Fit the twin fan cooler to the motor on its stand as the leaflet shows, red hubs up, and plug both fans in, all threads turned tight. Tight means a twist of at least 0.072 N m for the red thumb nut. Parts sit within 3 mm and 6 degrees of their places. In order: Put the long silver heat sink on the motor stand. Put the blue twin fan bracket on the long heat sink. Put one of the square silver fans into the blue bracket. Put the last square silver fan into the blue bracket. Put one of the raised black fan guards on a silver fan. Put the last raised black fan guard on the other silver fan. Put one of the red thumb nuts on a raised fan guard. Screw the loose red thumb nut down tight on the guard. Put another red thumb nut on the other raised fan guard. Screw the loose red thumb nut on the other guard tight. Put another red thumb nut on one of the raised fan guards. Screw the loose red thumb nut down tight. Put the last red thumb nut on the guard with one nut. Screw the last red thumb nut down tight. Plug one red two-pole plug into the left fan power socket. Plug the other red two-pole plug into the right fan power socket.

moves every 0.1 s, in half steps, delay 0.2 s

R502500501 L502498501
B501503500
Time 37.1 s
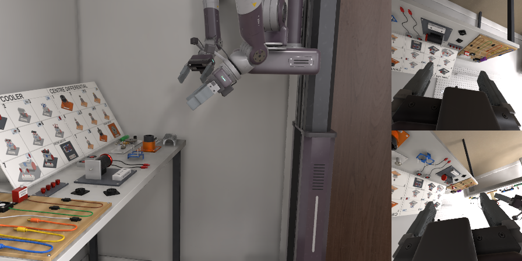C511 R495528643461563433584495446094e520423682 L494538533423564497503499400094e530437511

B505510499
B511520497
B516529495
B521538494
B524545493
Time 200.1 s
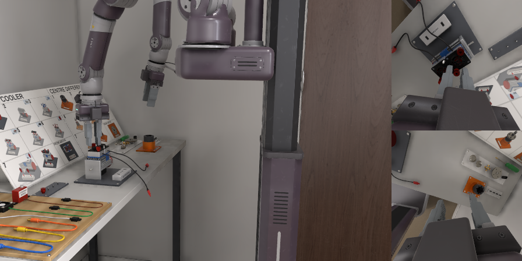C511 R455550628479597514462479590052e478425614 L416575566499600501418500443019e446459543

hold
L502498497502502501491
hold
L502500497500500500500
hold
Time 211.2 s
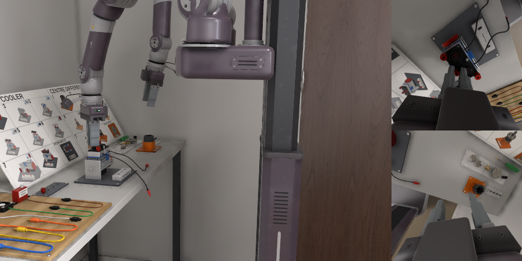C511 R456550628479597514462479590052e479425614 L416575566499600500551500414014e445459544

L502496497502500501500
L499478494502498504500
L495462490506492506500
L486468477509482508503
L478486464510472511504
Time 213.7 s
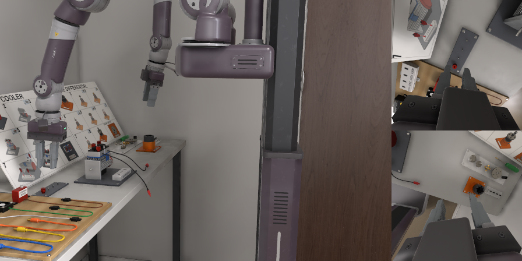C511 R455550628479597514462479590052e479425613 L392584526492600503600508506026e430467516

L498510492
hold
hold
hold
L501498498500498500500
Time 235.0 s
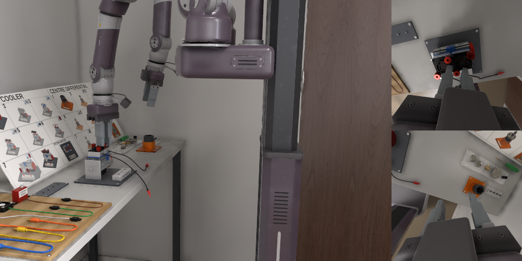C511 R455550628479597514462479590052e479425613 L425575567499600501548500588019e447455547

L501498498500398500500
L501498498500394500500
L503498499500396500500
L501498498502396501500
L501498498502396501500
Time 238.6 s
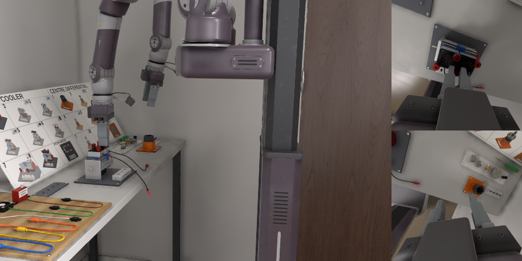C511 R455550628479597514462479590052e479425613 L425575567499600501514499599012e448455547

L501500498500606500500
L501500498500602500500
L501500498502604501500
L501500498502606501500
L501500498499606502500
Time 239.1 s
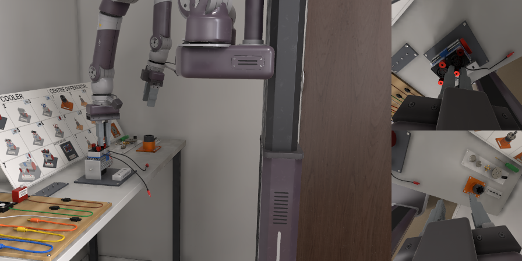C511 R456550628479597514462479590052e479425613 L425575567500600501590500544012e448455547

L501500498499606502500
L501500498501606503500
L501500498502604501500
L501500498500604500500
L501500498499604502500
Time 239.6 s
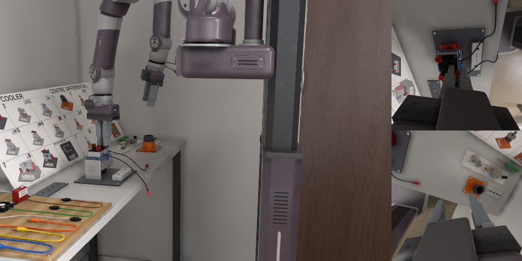C511 R456550628479597514462479590052e479425613 L425575567499600501586501450012e448455547

L499500497501604503500
L499500497502604501500
L501500498500604500500
L501498498500594500500
L501498498502582501510
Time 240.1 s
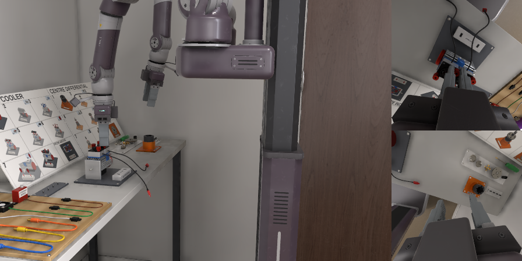C511 R456550628479597514462479590052e479425613 L425575567500600501507501400012e448455547

L500498500502550501507
hold
L502500497500502500500
L502500497500494500500
L501498498500464500500
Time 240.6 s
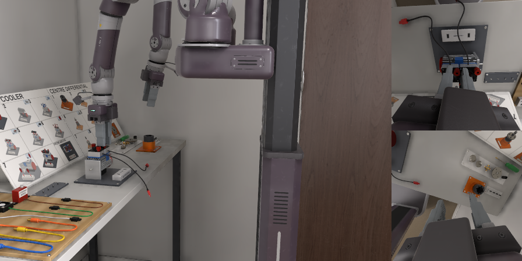C511 R455550628479597514462479590052e479425613 L425575567499600501459501409019e448455547

L501498498500428500500
L501498498500406500500
L501498498500394500500
L501498498500390500500
L502498497500390500500
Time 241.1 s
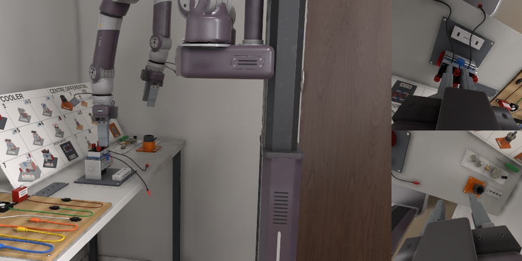C511 R455550628479597514462479590052e479425613 L425575567499600501514501401019e448456547

L502498497500390500500
L501498498500390500500
L501500498501390498500
L504500498501392498500
L502498497500390500500
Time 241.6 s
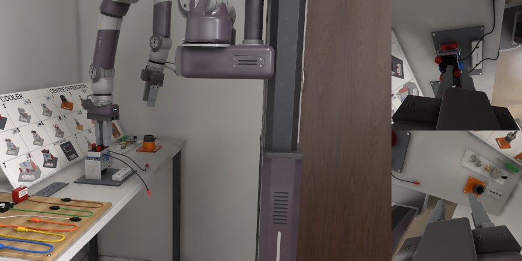C511 R455550628479597514462479590052e479425613 L425575567499600501592501461019e448455547

L501498498500390500500
L501498498500390500500
L501498498500390500500
L501498498500388500500
L503498499500390500500
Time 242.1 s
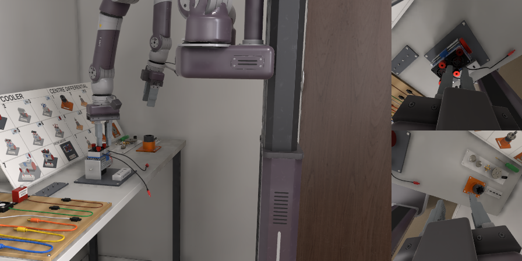C511 R455550628479597514462479590052e479425613 L425575567499600501581500559019e448456547

L503498499502390501500
L501498498502390501500
L502498497501390498500
L502498497501390498500
L501500498500390500500
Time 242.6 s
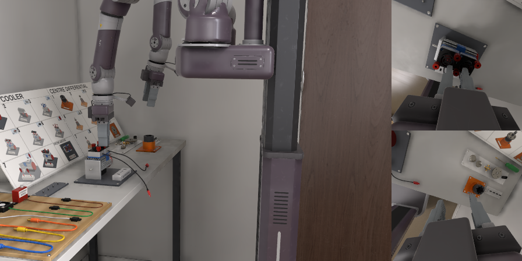C511 R456550628479597514462479590052e479425613 L425575567499600501490499600019e448455547

L501500498500390500500
L501498498502392501500
L501498498502392501500
L501498498501390498500
L501498498501390498500
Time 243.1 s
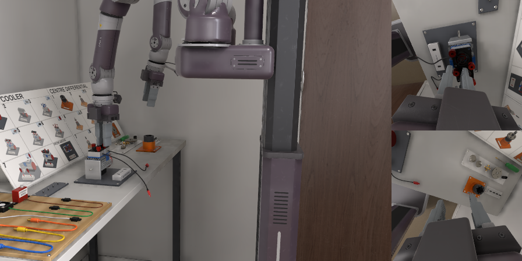C511 R455550628479597514462479590052e479425613 L425575567499600501410499543019e448456546

L501498498500400500500
L502498497500412500500
L502498497500448500500
L501498498500482500500
hold
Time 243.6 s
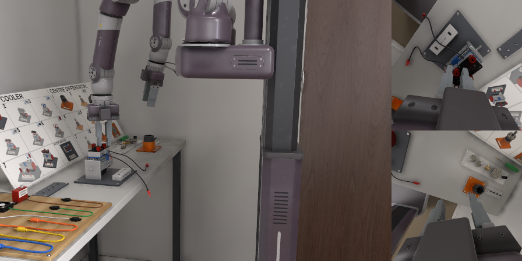C511 R455550628479597514462479590052e479425613 L425575567500600501410500456019e448456546

hold
L501498498500502500491
hold
hold
L501500498501500503497
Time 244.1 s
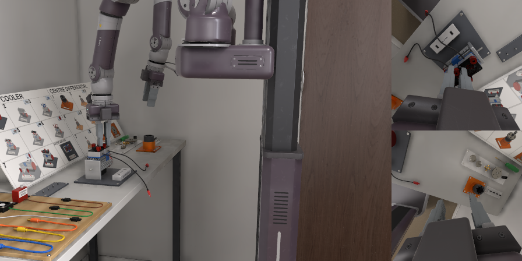C511 R455550628479597514462479590052e479425613 L425575567500600501411500454013e448456546

L501500498502506501494
L501498498500536500500
L501498498500570500500
L501500498500594500500
L501500498500604500500
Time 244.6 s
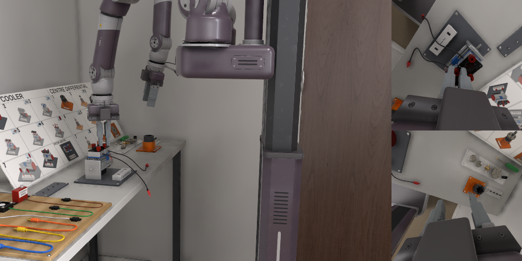C511 R455550628479597514462479590052e479425613 L425575567499600501404500471012e448456546

L501500498500610500500
L501500498500610500500
L501500498502610501500
L501500498502610501500
L499500497499610502500
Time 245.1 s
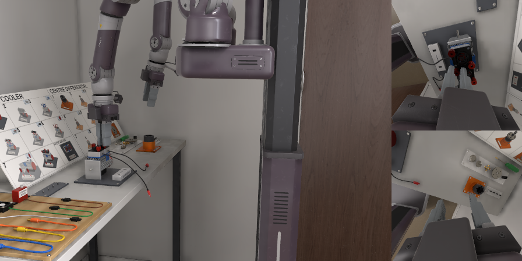C511 R456550628479597514462479590052e479425613 L425575567500600501423499564012e448456546

L499498497499606502500
L501498498500580500500
L501498498500552500500
L501498498502540501500
L500498500502536501500
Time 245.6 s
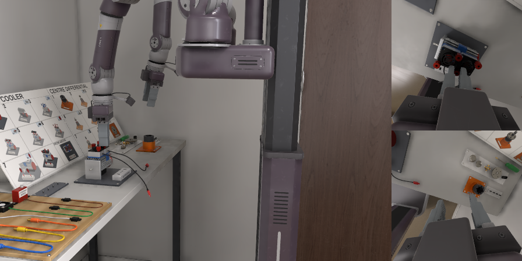C511 R455550628479597514462479590052e479426613 L425575567500600501500499600012e448456546

L500498500499536502500
L500500500499542502500
L500498500502566501500
L500498500502592501500
L500500500500606500500
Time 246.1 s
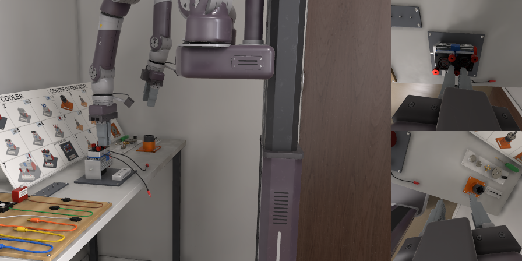C511 R456550628479597514462479590052e479425613 L425575567499600500539500592012e449456546

L500500500500612500500
L500500500502612501500
L500500500502608501500
L500500500501610503500
L500500500501612503500
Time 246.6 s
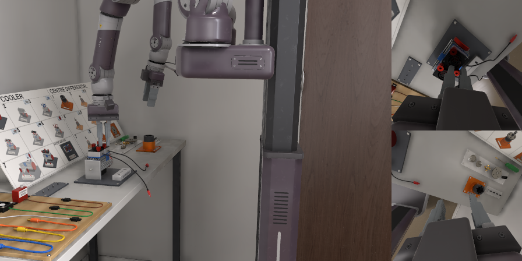C511 R456550628479597514462479590052e479425613 L425575567500600501598500518012e448456546

L500500500502610501500
L501500498500610500500
L501500498501610503500
L501500498501606503500
L501498498500582500500
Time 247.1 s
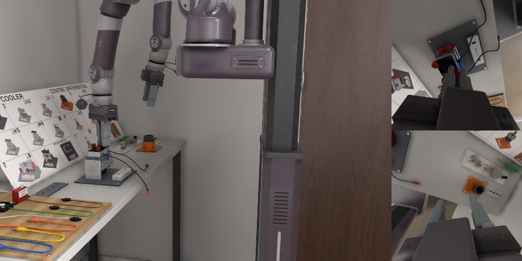C511 R456550628479597514462479590052e479425613 L425575567500600501566501425012e449456546

L501498498500478500500
hold
hold
hold
hold
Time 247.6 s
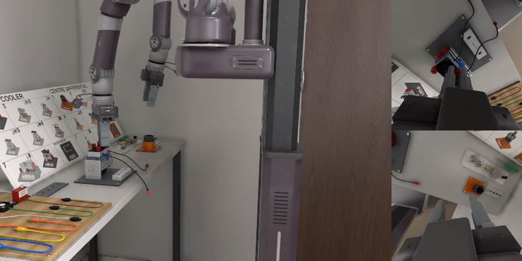C511 R455550628479597514462479590052e479425613 L425575567499600501549501413012e449456546

L503498499500534500500
L503498499500564500510
L501498498502550501507
L501498498502518501500
hold
L502496497
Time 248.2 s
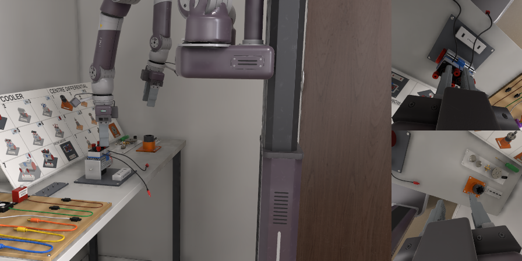C511 R456550628479597514462479590052e479425613 L425575567499600501521501402019e449456546

L501480496503496502500
L500464493504490505504
L498468489506480506500
L497482483508472505505
L494490480510466507500
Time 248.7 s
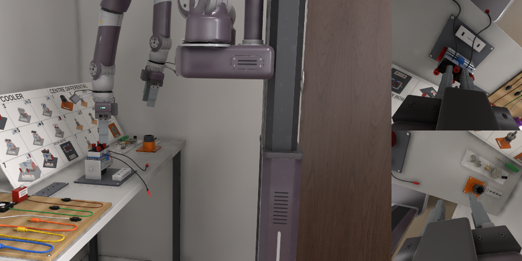C511 R455550628479597514462479590052e479425613 L424571567497600503523503403021e450452545

L494492480509464508503
L495494478510464507500
L495494478510464507503
L495496478509464504500
L494494480509466504503
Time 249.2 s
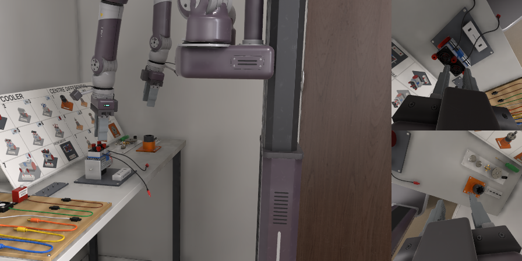C511 R455550628479597514462479590052e479425613 L423569562489599509551514415029e449447541

L495494478509464504500
L496494476511464505503
L496496476512464503500
L496496476512464500500
L495496478512466500500
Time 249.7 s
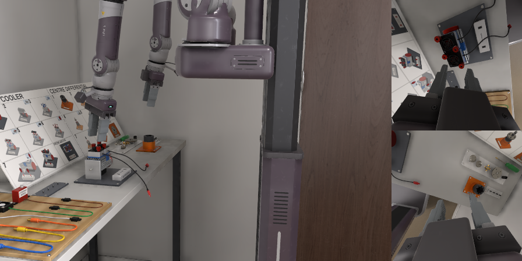C511 R455550628479597514462479590052e479425613 L421567557481597513575523438038e451446536

L495496478511464502500
L495496475510464499500
L496498476510464499503
L496498476508464498500
L496498476508464495500
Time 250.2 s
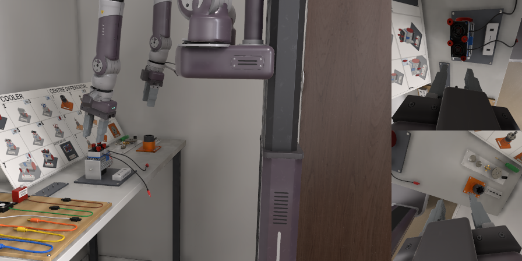C511 R455550628479597514462479590052e479425613 L420567551475596516591528469038e451445531

L499500476507464493500
L498502477507464493500
L498506477505464492500
L500506478505464492500
L499506480504464493500
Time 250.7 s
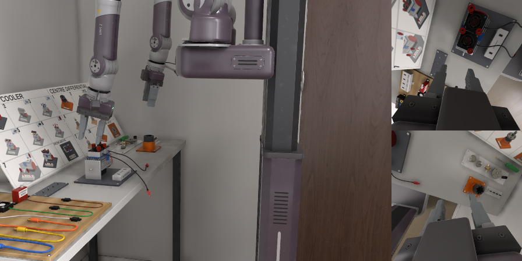C511 R455550628479597514462479590052e479425613 L418567545474596515597525504041e450445527

L497508479504464493500
L499510480506464494500
L499512480506462494500
L499512480506462494500
L499514483508464495500
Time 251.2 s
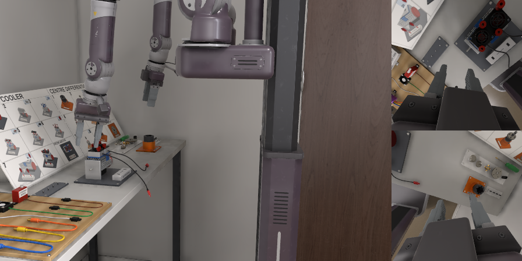C511 R455550628479597514462479590052e479425613 L418570540477597511591517537041e447447525

L499514483508464495500
L498514482508464495500
L498516482507464497500
L499516483507464497500
L499514483507464497500
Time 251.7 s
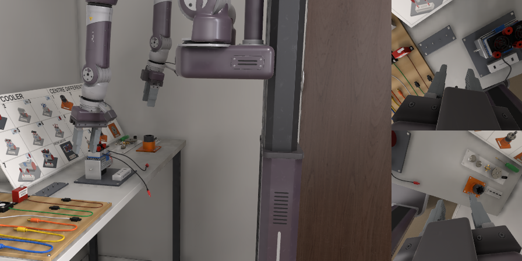C511 R455550628479597514462479590052e479425613 L417574535478597510573509567041e445451523

L498512484507466497500
L499510487506472499500
L501508491504482501500
L502504494502492501500
Le569520476
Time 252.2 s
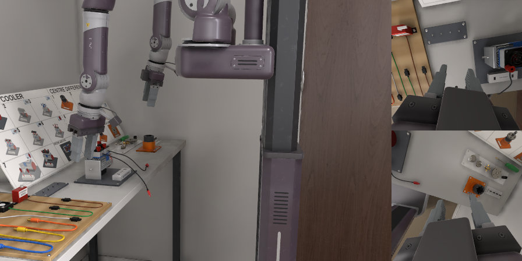C511 R455550628479597514462479590052e479425613 L416578531478597509549503587041e443454521

Le569518478
Le569518478
Le569518478
Le567518477
Le569518478
L502496501
Le569518478
Le569520476
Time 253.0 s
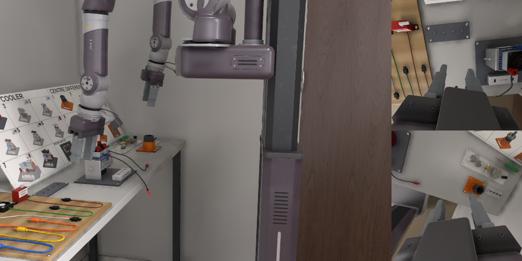C511 R455550628479597514462479590052e479425613 L416579530477597509546503589041e443455520

Le569520476
Le569520476
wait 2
B497503496
B489510485
B479521470
L507496493502498501500 B470532456
B464539447
